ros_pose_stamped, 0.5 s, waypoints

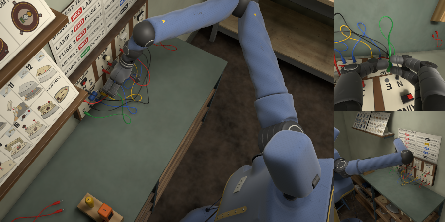R 776 -280 277, 26 28 -92, 9 95 31, 2, tips 0 -13 158, 15 10 159, -15 13 160. Base. Camera 353 367 1489, 12 -47 -87, -92 -37 7
pose: {position: {x: 0.7762, y: -0.2799, z: 0.2773}, orientation: {x: 0.065, y: 0.979, z: 0.149, w: 0.125}}
gripper: {position: 0.0020}
thumb: {thumb_x: 0.0000, thumb_y: -0.0127, thumb_z: 0.1581}
index: {index_x: 0.0152, index_y: 0.0104, index_z: 0.1587}
middle: {middle_x: -0.0152, middle_y: 0.0131, middle_z: 0.1602}
base: {forward: 0.0000, left: 0.0000, turn_left: 0.000}

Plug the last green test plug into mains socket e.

pose: {position: {x: 0.8280, y: -0.2788, z: 0.2489}, orientation: {x: 0.063, y: 0.979, z: 0.148, w: 0.128}}
gripper: {position: 0.0000}
thumb: {thumb_x: 0.0000, thumb_y: -0.0028, thumb_z: 0.1520}
index: {index_x: 0.0152, index_y: 0.0041, index_z: 0.1555}
middle: {middle_x: -0.0152, middle_y: 0.0032, middle_z: 0.1551}
